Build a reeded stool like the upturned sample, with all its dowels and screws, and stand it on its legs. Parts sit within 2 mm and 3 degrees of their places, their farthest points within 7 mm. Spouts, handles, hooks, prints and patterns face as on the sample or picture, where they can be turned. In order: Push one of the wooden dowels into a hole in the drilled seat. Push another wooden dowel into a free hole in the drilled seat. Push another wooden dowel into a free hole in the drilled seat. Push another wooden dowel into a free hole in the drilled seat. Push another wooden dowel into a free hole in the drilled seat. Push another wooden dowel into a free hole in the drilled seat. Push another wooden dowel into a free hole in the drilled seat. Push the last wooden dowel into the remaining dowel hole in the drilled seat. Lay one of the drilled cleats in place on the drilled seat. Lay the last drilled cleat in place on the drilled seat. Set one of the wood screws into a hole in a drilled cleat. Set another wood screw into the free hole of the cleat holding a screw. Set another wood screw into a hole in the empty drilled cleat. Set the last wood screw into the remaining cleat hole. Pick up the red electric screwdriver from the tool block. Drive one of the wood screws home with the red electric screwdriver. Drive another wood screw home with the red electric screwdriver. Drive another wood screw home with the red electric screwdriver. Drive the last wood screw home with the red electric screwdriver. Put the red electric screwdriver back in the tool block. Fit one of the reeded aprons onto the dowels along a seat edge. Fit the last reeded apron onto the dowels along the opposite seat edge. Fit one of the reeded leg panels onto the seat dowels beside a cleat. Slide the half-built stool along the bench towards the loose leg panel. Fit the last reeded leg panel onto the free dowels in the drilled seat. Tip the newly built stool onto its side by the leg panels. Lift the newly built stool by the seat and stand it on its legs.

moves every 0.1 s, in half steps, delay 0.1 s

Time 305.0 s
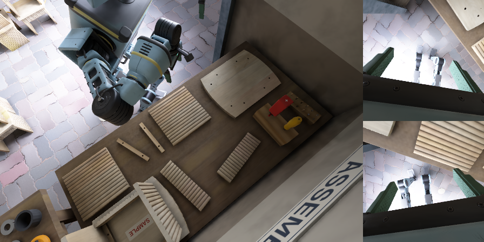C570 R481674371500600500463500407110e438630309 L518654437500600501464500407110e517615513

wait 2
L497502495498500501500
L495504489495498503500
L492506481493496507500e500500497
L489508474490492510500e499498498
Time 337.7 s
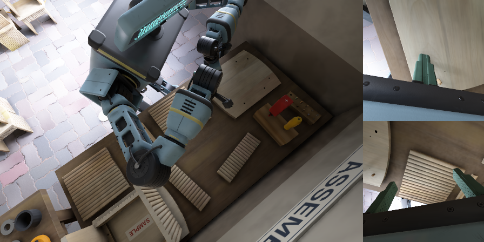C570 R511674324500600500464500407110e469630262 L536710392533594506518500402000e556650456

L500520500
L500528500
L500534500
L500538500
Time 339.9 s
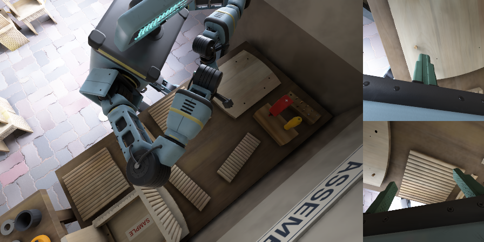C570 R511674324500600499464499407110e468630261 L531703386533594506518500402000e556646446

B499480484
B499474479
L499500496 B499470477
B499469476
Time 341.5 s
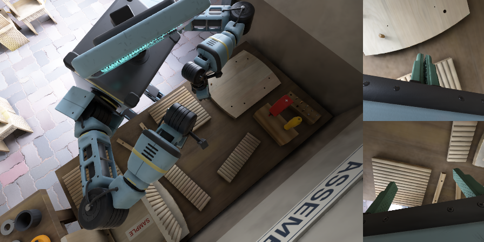C570 R491674293500600500452500412110e441630237 L524702352538593501504500400017e552645412

L597484493496506481500
L608482497496506481500e502482555
L609484502496506483500
L608486507494508487500
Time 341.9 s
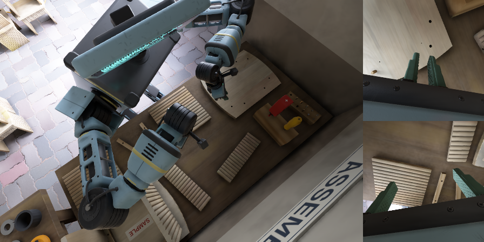C570 R491674293500600500452500412110e441630237 L547699351549587497500497400018e552643423

L606488516491510491500
L605490521492510496500e492504572
L604494522494512502500e489502561
L603500518495514506500e490506549
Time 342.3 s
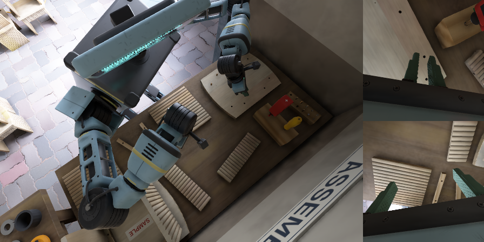C570 R491674293500600500452500412110e441630237 L570697355550586488492492401018e550643438

L601506515497516510500e493508535
L602510509500518510500
L602512499504520509500
L600516489507522510500
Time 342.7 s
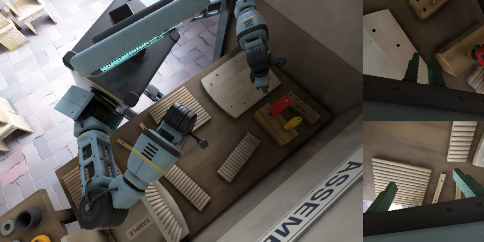C570 R491674293500600500452500412110e441630237 L592699357541589483480490403018e550646441

L595516479509524509500
L588516475509522506500
L578516472510520503500
L570514471508518501500e506504418
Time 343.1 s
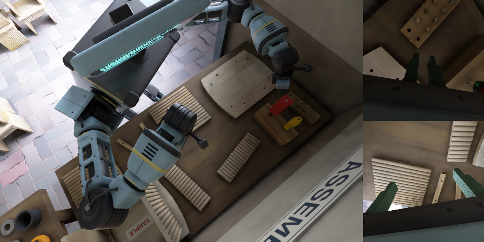C570 R491674293500600500452499412110e441629237 L612702352533593482464495407018e552649427

L563514471508516501500
L553510475508512501500
L538510481507510500500
L518504487
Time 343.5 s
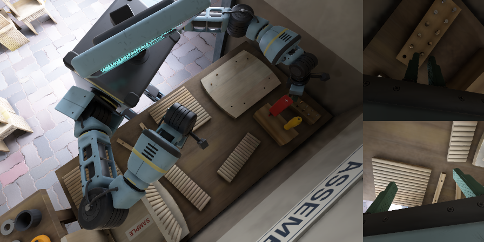C570 R491674293500600500452500412110e441630237 L623705347530594484455500410018e551651409

L504502495
L499500498500500500500
hold
hold
L498520501
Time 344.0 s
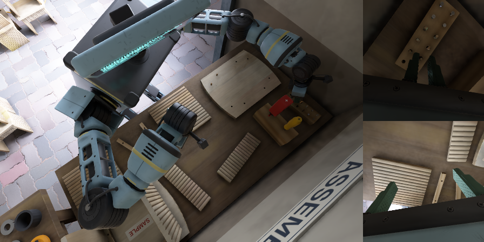C570 R491674293500600500452500412110e441630237 L624705346530594484455500411018e551651408

L498536501
L498540501
L500532500
L500520500
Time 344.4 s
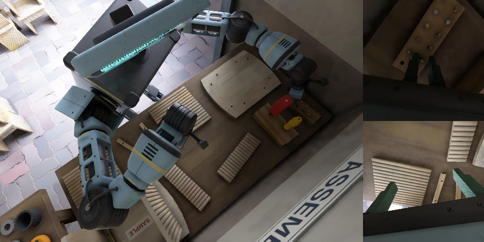C570 R491674293500600500452500412110e441630237 L624712346530594485455500411018e551655408

hold
hold
L500500500500500500482
hold
hold
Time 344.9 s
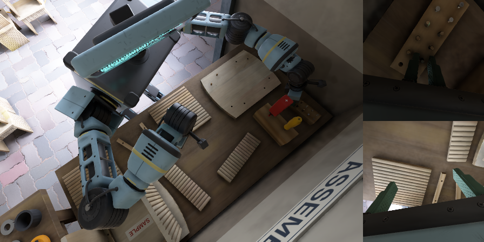C570 R491674293500600500452500412110e441630237 L624713346530594484455500411010e551655408

hold
hold
hold
hold
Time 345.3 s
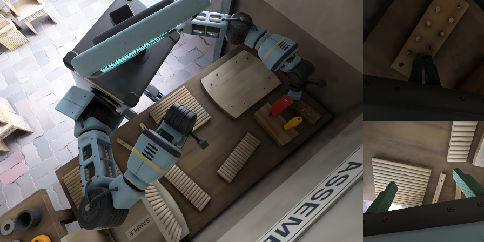C570 R491674293500600500452500412110e441630237 L624713346530594484455500411006e551655408

hold
hold
hold
L500478500
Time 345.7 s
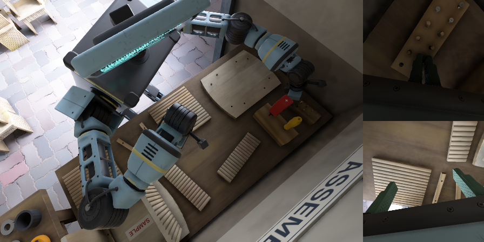C570 R491674293500600500452500412110e441630237 L624713346530594484455500411006e551655408

L497458502
L485448513503496498500
L470454526507488495500e505460553
L451462542510480493500
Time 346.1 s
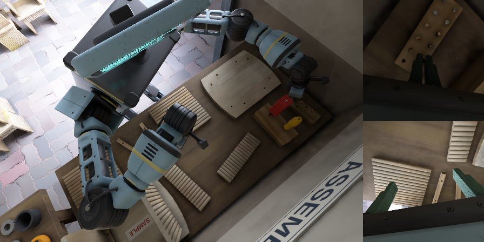C570 R491674293500600500452500412110e441630237 L621705348532594487457502410006e552649415

L436470555513476494500
L430472564513474494500
L429468569511474495500
Re501500502 L429466572506472498500e489472571
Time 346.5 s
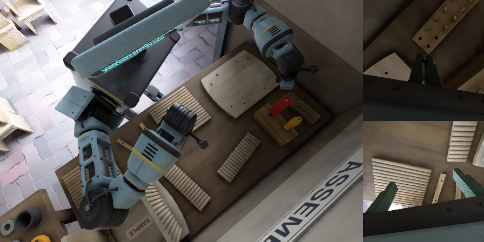C570 R491674293500600500452500412110e441630237 L608698361539592501474512404006e551642431

L431464573503472500500e483472570
L434464576501472502500e480480573
L436464576500472503500e477484572
L438466578495472503500
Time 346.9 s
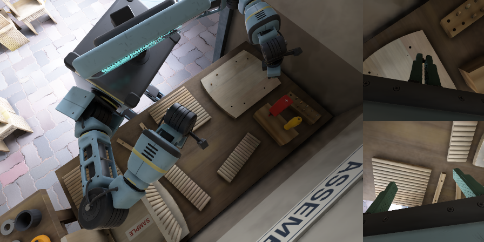C570 R491674293500600500452500412110e441630237 L593690377539591510494514401006e547638447

L437470581492472506500
L438478583490470507500
L440484581490468507500
L443498579489468505500
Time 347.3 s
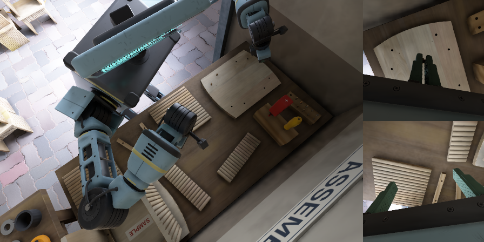C570 R491674293500600500452500412110e441630237 L580684394534593512516507402006e540639464

L446514577489468505500e451516573
L453540565491468504500
L460562550493468500500
L470572533499472498500
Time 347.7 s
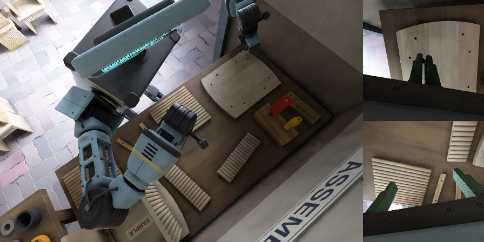C570 R491674293500600500452500412110e441630237 L569690410529595513539501408006e531644478

L479572522500478497500
L485562513503484498500
L490546507502488499500
L495526503502492499500
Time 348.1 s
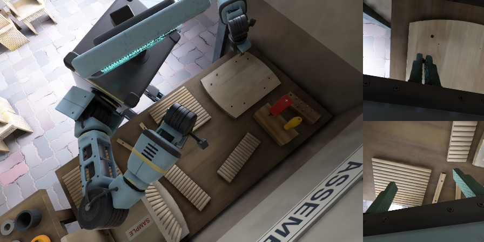C570 R491674293500600500452500412110e441630237 L564704414528594518552500415006e530648479

L498510501
hold
hold
hold
L498508497
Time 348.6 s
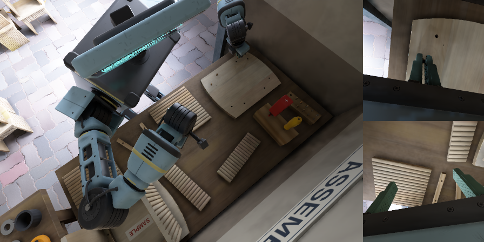C570 R491674293500600500452500412110e441630237 L564706414529594519555501416006e530649479

L497516495
L495518493
L495518493
L498516497
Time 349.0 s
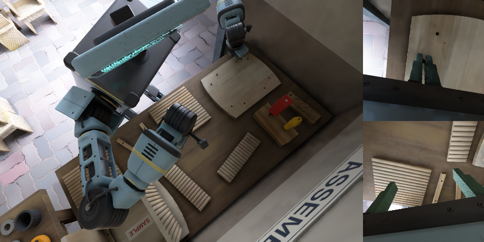C570 R491674293500600500452500412110e441630237 L563710413529594519554501416006e531649478

L500514500
L501514502
L500512500
L500508500
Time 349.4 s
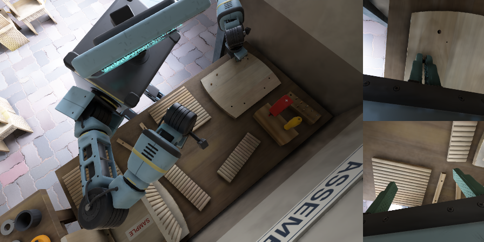C570 R491674293500600500452500412110e441630237 L563712413529594519555501416006e531650478

hold
L500504500498500501500
hold
L502502499498500501510
L502500499500500500507
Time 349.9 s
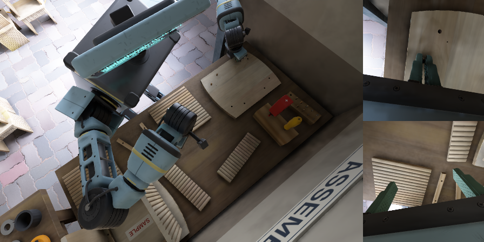C570 R491674293500600500452500412110e441630237 L563713413529594519555500416006e531650478

L500494500
L500486500
L500480500
L500480500
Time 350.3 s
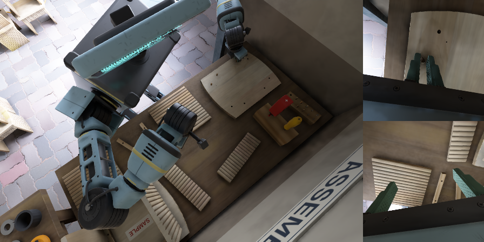C570 R491674293500600500452500412110e441630237 L563711413529594519555500416013e531650478

L500484500
L500492500e497490502
Le497492502
L500498500
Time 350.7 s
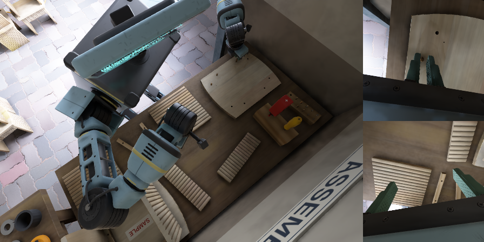C570 R491674293500600500452500412110e441630237 L563708413529594519555500416013e531649478

L500500500500500500487
L500500500
hold
hold
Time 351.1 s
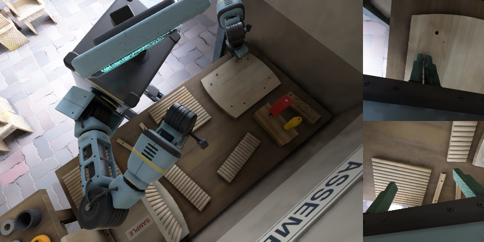C570 R491674293500600500452500412110e441630237 L563708413529594519555500416000e531649478

L500502500
L500510500
L500520500
L500524500
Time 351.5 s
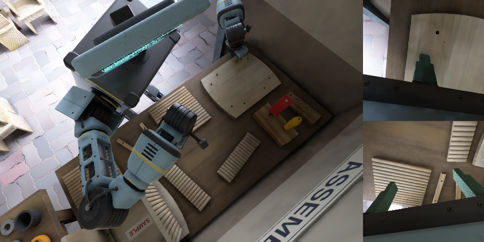C570 R491674293500600500452500412110e441630237 L563710413529594519555500416000e531649478

L500526500
L500532500
L500534500
L501532502
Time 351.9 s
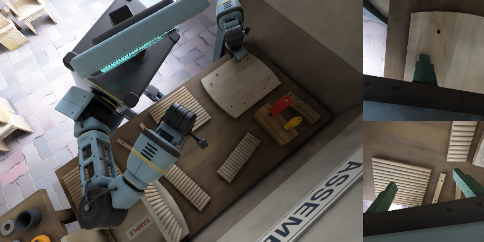C570 R490674293500600500452500412110e441630237 L563712413530593519555499416000e531650478

hold
hold
L502510503
L504488499501502504518e502490499
L525466480507506503500e524478471
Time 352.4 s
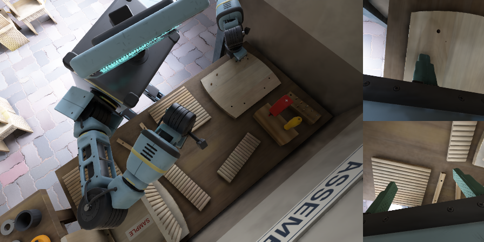C570 R491674293500600500452500412110e441630237 L563711413529594519554500416000e531649477

L545454456514510500500e550470438
L560456439519514499500
L568464433522518499500
L571470431520522501500
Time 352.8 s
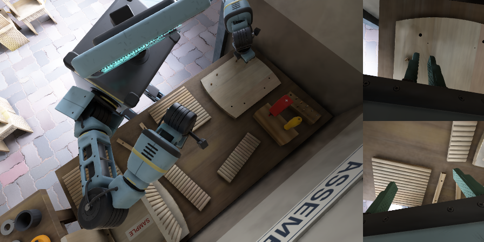C570 R491674293500600500452500412110e441630237 L573703403531591527547510412018e542644461

L573474429516524501500e537480413
L575480430511526502500e529482419
L577484429507530503500e522486423
L579492428501532504500e518496431
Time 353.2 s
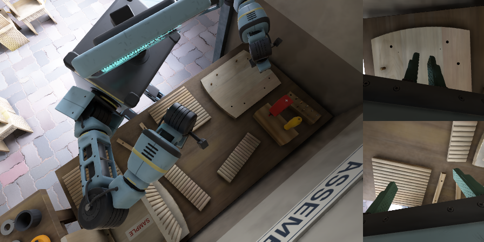C570 R491674293500600500452500412110e441630237 L589698388535589531530521407018e549640442

L581498428496534505500e514502434
L581504428492534506500e512506438
L580512429489534505500
L581518431486532505500
